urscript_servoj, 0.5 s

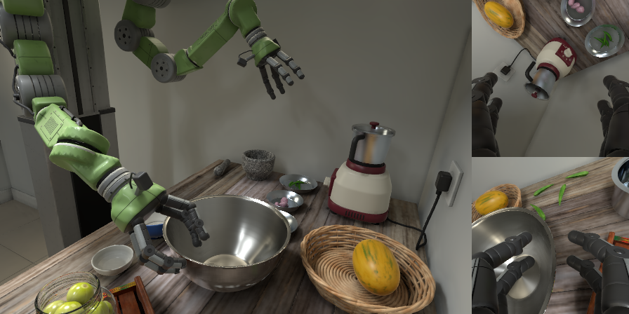R joints 22 -25 41 71 50 -48 75, 572 -286 140, 81 11 -58, -7 -96 -28, 44, tips 18 -30 146, 18 30 146, -18 30 146, -18 -30 146. L joints 4 -27 71 87 142 114 93, 555 228 371, 61 4 -79, -56 73 -39, 126, tips 18 74 147, 18 -74 147, -18 -74 147, -18 74 147. Torso joints 819. Camera 816 -614 457, -41 84 -34, 89 45 4
servoj([0.3819, -0.4435, 0.7105, 1.2404, 0.8694, -0.8462, 1.3152]) # right
rq_move(167) # right
set_thumb([0.018, -0.030, 0.146]) # right
set_index([0.018, 0.030, 0.146]) # right
set_middle([-0.018, 0.030, 0.146]) # right
set_ring([-0.018, -0.030, 0.146]) # right
servoj([0.0638, -0.4726, 1.2368, 1.5180, 2.4853, 1.9874, 1.6178]) # left
rq_move(0) # left
set_thumb([0.018, 0.074, 0.147]) # left
set_index([0.018, -0.074, 0.147]) # left
set_middle([-0.018, -0.074, 0.147]) # left
set_ring([-0.018, 0.074, 0.147]) # left
set_torso([0.819])

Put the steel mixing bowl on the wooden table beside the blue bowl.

servoj([0.3592, -0.3691, 0.6148, 1.1585, 0.9043, -0.7271, 1.1980]) # right
rq_move(166) # right
servoj([0.0636, -0.4735, 1.2371, 1.5189, 2.4848, 1.9875, 1.6177]) # left
